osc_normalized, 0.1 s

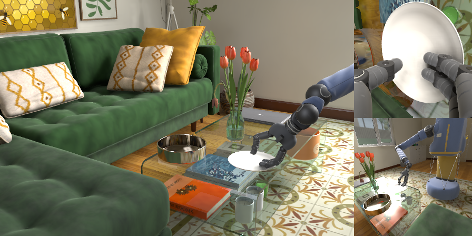R 700 -271 45, 64 0 -77, -77 0 -64, 34, tips 0 -30 176, 15 27 178, -15 27 178. Camera 210 1015 627, 54 -78 -30, -82 -57 -2

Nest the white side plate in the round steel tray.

[-0.081, 0.000, 0.001, 0.000, 0.000, 0.000, 0.50, 0.000, 0.000, 0.000, 0.000, 0.000, 0.000, 0.000, 0.006, 0.002]
